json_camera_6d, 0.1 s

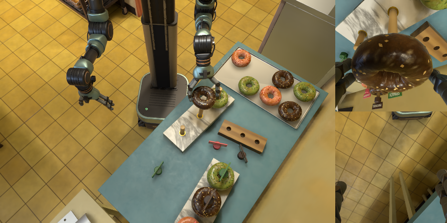R -338 -33 1145, 3 43 90, 99 8 -7, 126, tips 0 -75 146, 12 74 147, -12 74 147. L 163 -72 1084, 9 85 51, 99 -13 3, 105, tips 0 62 145, 12 -60 147, -12 -60 147. Base. Camera 1190, -3 -44 -90
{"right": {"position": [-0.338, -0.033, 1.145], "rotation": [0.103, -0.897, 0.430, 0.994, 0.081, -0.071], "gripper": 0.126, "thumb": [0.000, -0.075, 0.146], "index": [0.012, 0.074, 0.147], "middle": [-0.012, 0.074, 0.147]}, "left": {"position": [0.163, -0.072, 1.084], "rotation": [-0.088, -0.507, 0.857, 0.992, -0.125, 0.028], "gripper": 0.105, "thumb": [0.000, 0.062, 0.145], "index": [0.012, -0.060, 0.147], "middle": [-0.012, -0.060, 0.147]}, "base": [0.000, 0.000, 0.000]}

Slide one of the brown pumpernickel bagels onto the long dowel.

{"right": {"position": [-0.338, -0.033, 1.145], "rotation": [0.103, -0.897, 0.430, 0.994, 0.080, -0.071], "gripper": 0.126, "thumb": [0.000, -0.075, 0.146], "index": [0.012, 0.074, 0.147], "middle": [-0.012, 0.074, 0.147]}, "left": {"position": [0.163, -0.070, 1.089], "rotation": [-0.088, -0.507, 0.857, 0.992, -0.126, 0.027], "gripper": 0.090, "thumb": [0.000, 0.058, 0.146], "index": [0.012, -0.059, 0.147], "middle": [-0.012, -0.056, 0.147]}, "base": [0.000, 0.000, 0.000]}
